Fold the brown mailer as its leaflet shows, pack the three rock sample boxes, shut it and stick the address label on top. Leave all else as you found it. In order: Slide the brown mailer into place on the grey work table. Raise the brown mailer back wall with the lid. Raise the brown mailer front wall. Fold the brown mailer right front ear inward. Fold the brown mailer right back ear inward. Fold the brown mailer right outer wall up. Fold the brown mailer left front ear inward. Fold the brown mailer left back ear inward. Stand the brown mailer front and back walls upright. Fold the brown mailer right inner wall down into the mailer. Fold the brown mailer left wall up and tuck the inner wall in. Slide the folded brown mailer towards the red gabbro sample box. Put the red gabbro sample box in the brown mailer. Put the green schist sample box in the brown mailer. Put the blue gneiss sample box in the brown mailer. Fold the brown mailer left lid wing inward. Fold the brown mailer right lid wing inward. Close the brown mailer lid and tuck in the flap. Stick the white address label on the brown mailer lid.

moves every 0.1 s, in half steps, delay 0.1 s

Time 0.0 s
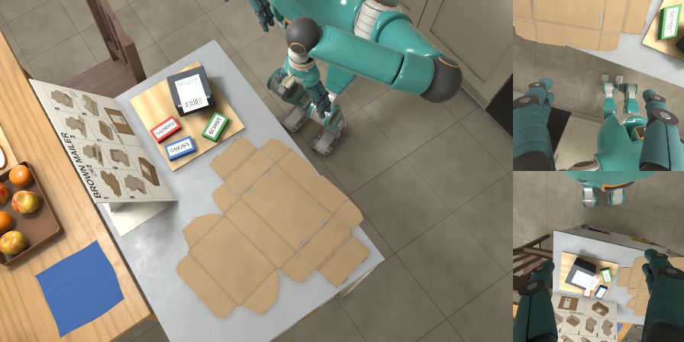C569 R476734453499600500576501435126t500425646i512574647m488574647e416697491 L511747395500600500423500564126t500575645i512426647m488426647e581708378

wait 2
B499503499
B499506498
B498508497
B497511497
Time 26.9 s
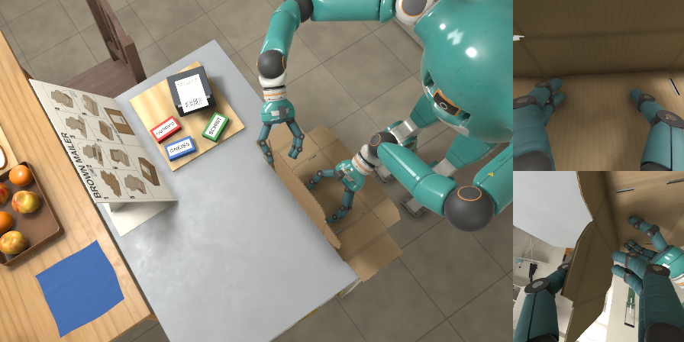C569 R499773367509561421591526531044t500466647i512527647m488527647e511763479 L524805342434560455448507585099t500556646i512440647m488440647e593728314

R556520542499490513500t500507498
R552522538500494506500t500507498
R547524534
R535520525t500505499
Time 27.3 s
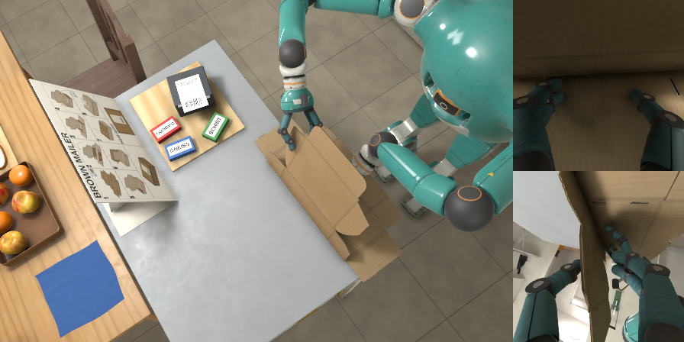C569 R512777376509561422586535537039t500471645i512527647m488527647e514763492 L524805342434560455448507585099t500556646i512440647m488440647e593728314

R490500492501500496500
R444480458500504494500
R420476440501510486500
R421482438502516479500t500501500
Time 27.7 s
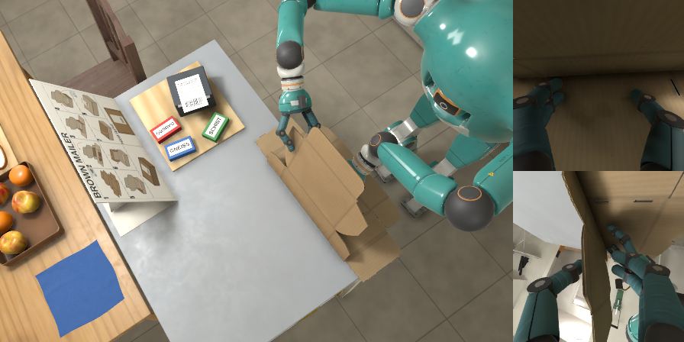C569 R507775373509561421588531535035t500474645i512527647m488527647e514763490 L524805342434560455449507585099t500557646i512440647m488440647e593728314

R427490441503522471500
R432498445501526464500t500500501
R438506450500530461500t500499501
R447510455500530461500
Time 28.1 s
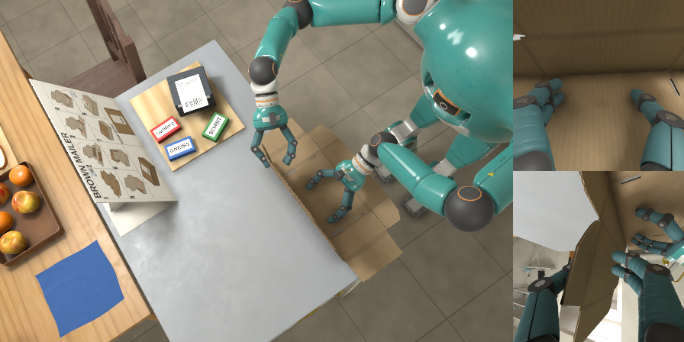C569 R492774360511560421598509520036t500474645i512527647m488527647e510764474 L524805342434560455449507585099t500557646i512440647m488440647e593728314

R468508472499520476500t500499500
R488504491499508491500t500499500
Rt500498500
Rt500499500
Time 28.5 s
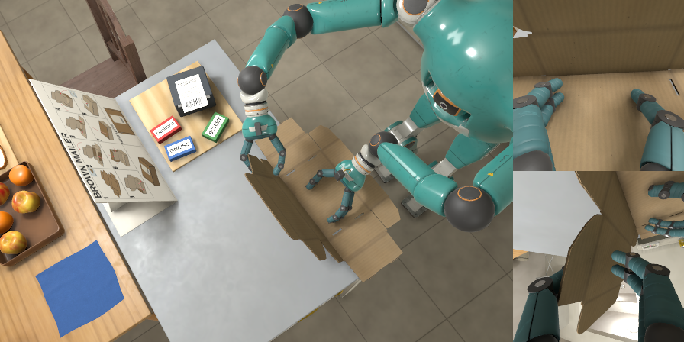C569 R486775356511558420599494508037t500473646i512527647m488527647e510765467 L524805342434560455449507585099t500557646i512440647m488440647e593728314

hold
hold
R496502499
R494502498
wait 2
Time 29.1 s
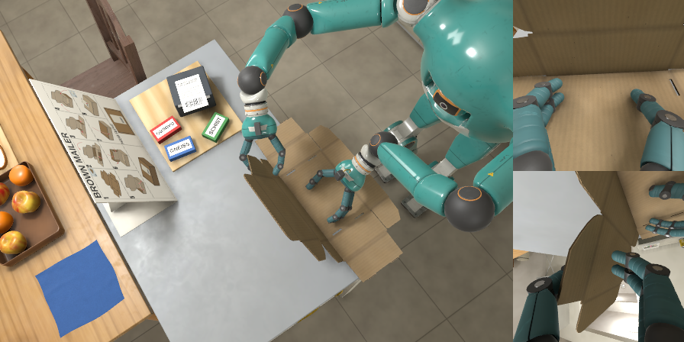C569 R486775356510558419599494508038t500472646i512527647m488527647e510765467 L524805342434561455449507585099t500557646i512440647m488440647e593728314

hold
R483510484500514483500
R464518471500526463500
R455522473498528456500
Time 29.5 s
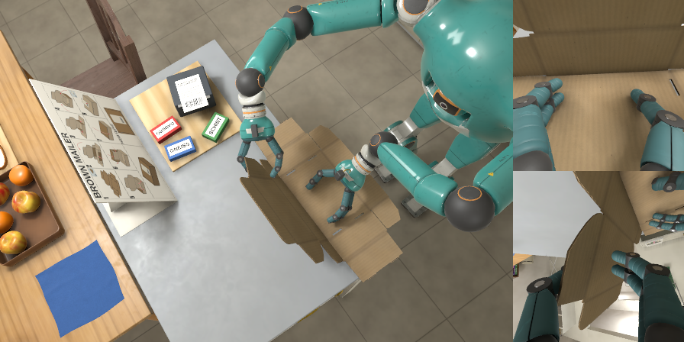C569 R483776354510557419599485501038t500472646i512527647m488527647e510765465 L524805342434560455449507585099t500557646i512440647m488440647e593728314

R453520488498526461500
R449520508499524465500
R449518525500520472500t500496500i500504500m500504500 Lt500499500i500507500m500507500
R456514545503512486500t500494500i500506500m500506500 L503514497504502495500t500491500i500513500m500513500
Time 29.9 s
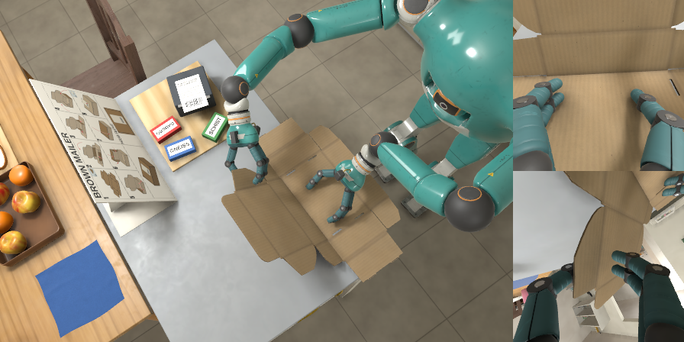C569 R473780353511554416589457484038t500472646i512527647m488527647e510767460 L524805342434561455449507585099t500557646i512440647m488440647e593728314

R470506559506502500500 L505510498506502491500t500481500i500519500m500520500
R497500568509492516500 L506506496507502488500t500474499i500520499m500526500
R520496568512486529500 L506502496510502485500t500477498i500516499m500524500
R537492569515482538500 L507496499513502484500t500484497i500513498m500523498
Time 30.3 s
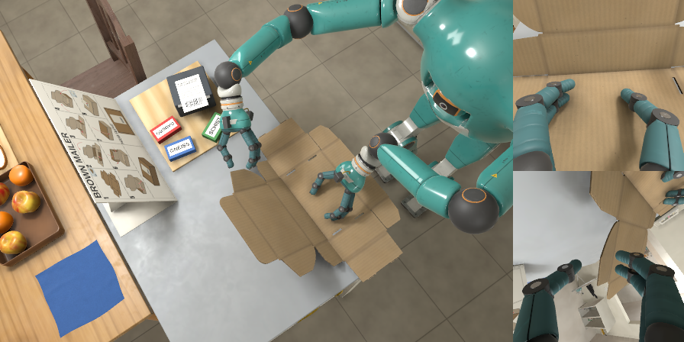C569 R469781366508558419591462482049t500466646i512533647m488533647e510766468 L525804341438566458450508586064t500537646i512461647m488451647e594727313

R548490569515478543500 L507492499513502484500t500488497i500511498m500521498
R551490568515476543500 L506488496511502483500t500509501i500495500m500501500
R533494541509484527500 L503490497m500493501
L502496501503500497500t500512502i500491501
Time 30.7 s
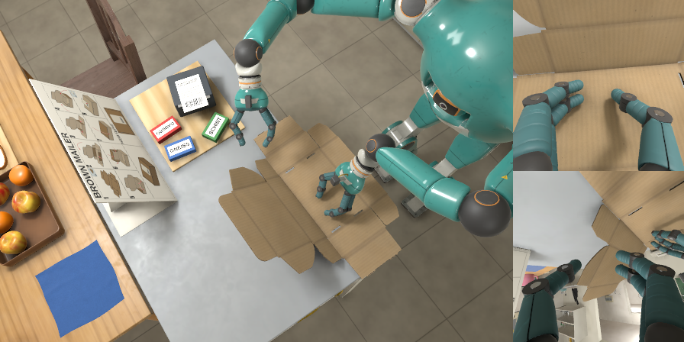C569 R479779381500568427600493494049t500466646i512533647m488533647e512761485 L526803341445576464452507587045t500531644i512468646m488468646e598723310

hold
hold
L500500500
R502500501
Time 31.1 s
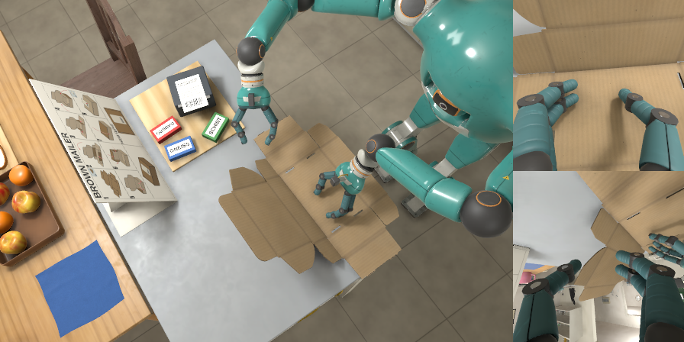C569 R479779381501568427600494496049t500466646i512533647m488533647e512761487 L526803341446576464452506587059t500539646i512462646m488462646e599723310

R527496528507490520500 L503494497504500491500
R563490564518476546500 L507486494510502480500t500502500i500499500m500498500
R587492563522472552500 L506482496513502477500t500510500i500490500m500490500
R591504536524476542500 L505488498515500478500t500518500i500482500m500482500
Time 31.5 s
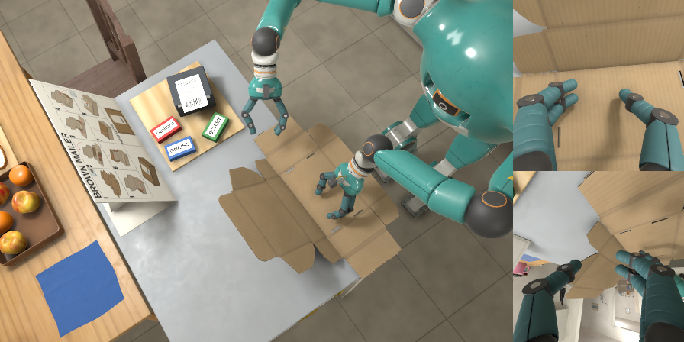C569 R488778390493573432598516507049t500466646i512533647m488533647e515756495 L527801340453583469453507588061t500540646i512462646m488461646e600721309

R597518506529478531500 L501496498516498476500t500522500i500478500m500478500
R605526484531482525500 L498500499517496473500t500521500i500480500m500480500
R616530469532484522500 L499502502520496471500t500514500i500487500m500486500
R621532462532484522500 L499504502520496471500t500508500i500490500m500490500
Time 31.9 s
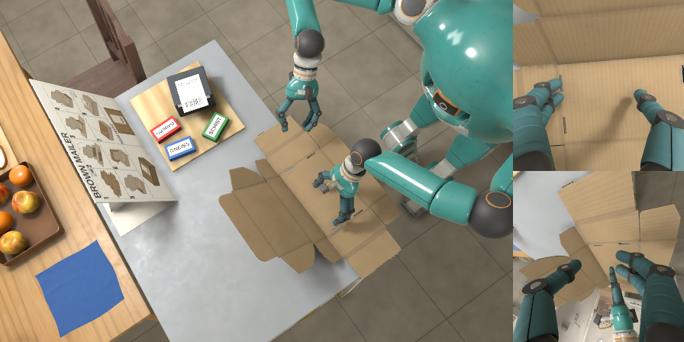C569 R510782390483583447590535527049t500466646i512533647m488533647e515752496 L528800340470593479452504588111t500565646i512437647m488437647e601721309

R615536460532486522500 L499506502519496473500t500506500
R608542461530488521500 L499508502516496476500t500504499
R593550466525490519500 L499512502512496481500t500502499
R576558470519494518500e510502377 L500516500510498487500
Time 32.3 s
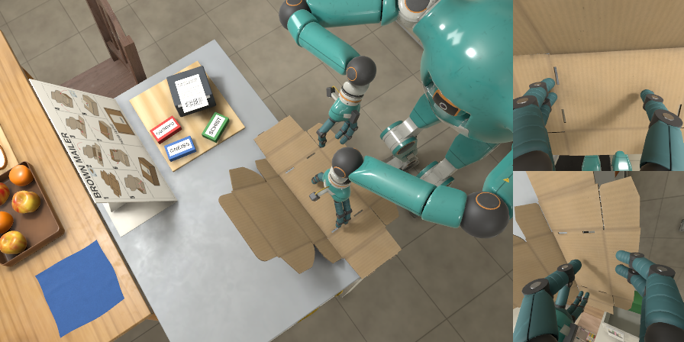C569 R535791382474590465580541545049t500466646i512533647m488533647e508756466 L528802341490599492451502587125t500572646i512430647m488430647e598725310

R560568474514496519500e511480401 L500522500506500491500
R547574480510498519500e516494416 L500526500
R529554488504500512500e512512449 L500520500
R510522496 Lt500499501
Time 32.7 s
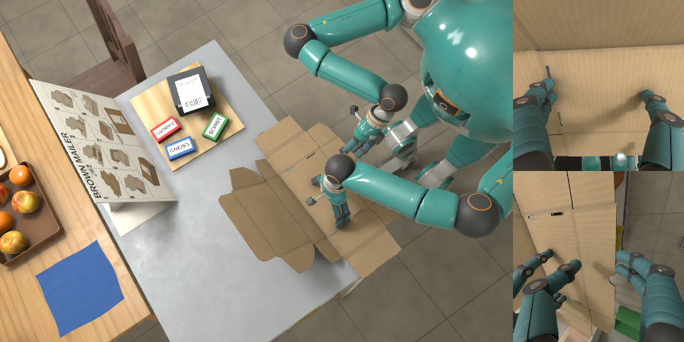C569 R547805377462588473572547551049t500466646i512533647m488533647e511755442 L528806341495600496450501587126t500572645i512430647m488429647e595728311

hold
hold
R490506503 L500514500
R483508506 L500518500t500499500
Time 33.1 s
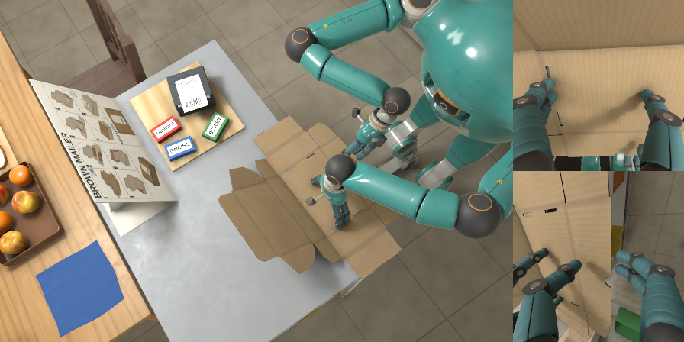C569 R547807377461588473572548550049t500466646i512533647m488533647e512757440 L528806341494600496450501587125t500572646i512430647m488429647e596729311

R478502502 L500520500
R477492493
R477478489t500504499i500497499m500497499
R479466487t500503500i500496500m500496500 Lm500503501
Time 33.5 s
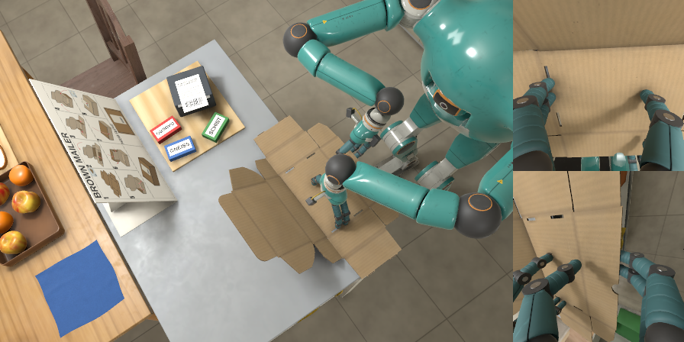C569 R543806377461588473572547550050t500466646i512533647m488533647e511756444 L528806341494600496450500587125t500571645i512430647m488428646e596729311

R482456486t500505500i500499500m500499500
R480452486499500502500t500508500
R473456481496500505500 L503520499m500503501
R467466476495500507500t500504499i500492499m500492499 Lm500504501
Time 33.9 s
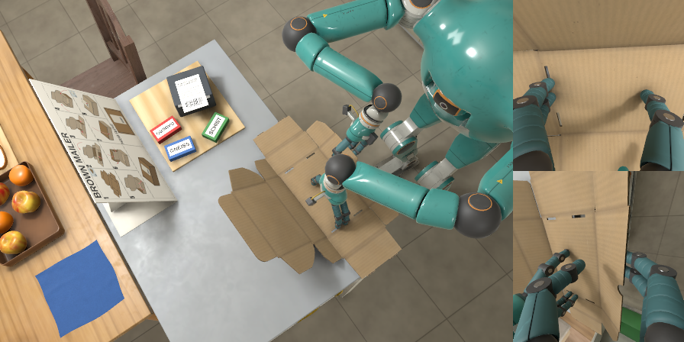C569 R539797374461588472572548551046t500473645i512537647m488537647e510751444 L528806341494600496450500587125t500571645i512430647m488428646e596729311

R460478471492502510500t500510496i500484497m500485497
R453490466490502515500t500517493i500478495m500478495
R451504465486500518500t500516493i500480495m500480495e498500506 Lm500504502
R459512473486500518500t500509496i500486497m500486497 Le497502503
